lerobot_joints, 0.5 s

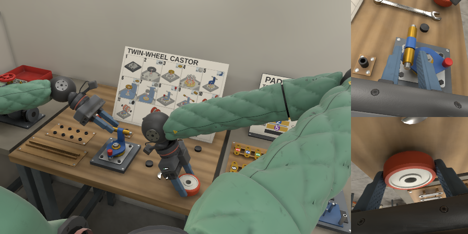R joints 106 47 -126 129 -96 93 3, 556 -276 24, -11 -47 -88, 97 -23 0, 74. L joints 68 42 -76 105 119 -52 122, 716 -9 91, -18 -83 -52, -98 21 -1, 24. Torso joints 646. Base. Camera -45 -251 665, 83 3 -56, 8 -100 6
{"right_j1.pos": 105.7, "right_j2.pos": 46.6, "right_j3.pos": -125.7, "right_j4.pos": 128.6, "right_j5.pos": -95.6, "right_j6.pos": 93.0, "right_j7.pos": 3.0, "right_grip.pos": 67, "left_j1.pos": 67.7, "left_j2.pos": 42.4, "left_j3.pos": -76.0, "left_j4.pos": 105.3, "left_j5.pos": 119.2, "left_j6.pos": -52.2, "left_j7.pos": 122.4, "left_grip.pos": 22, "t1.pos": 645.8, "forward.pos": 0.0, "left.pos": 0.0, "turn_left.pos": 0.0}

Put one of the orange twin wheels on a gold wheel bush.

{"right_j1.pos": 106.7, "right_j2.pos": 60.3, "right_j3.pos": -114.6, "right_j4.pos": 129.7, "right_j5.pos": -88.5, "right_j6.pos": 71.2, "right_j7.pos": -10.2, "right_grip.pos": 60, "left_j1.pos": 79.6, "left_j2.pos": 43.5, "left_j3.pos": -83.5, "left_j4.pos": 105.1, "left_j5.pos": 99.7, "left_j6.pos": -59.3, "left_j7.pos": 120.2, "left_grip.pos": 58, "t1.pos": 646.4, "forward.pos": 0.1, "left.pos": 0.1, "turn_left.pos": 0.1}
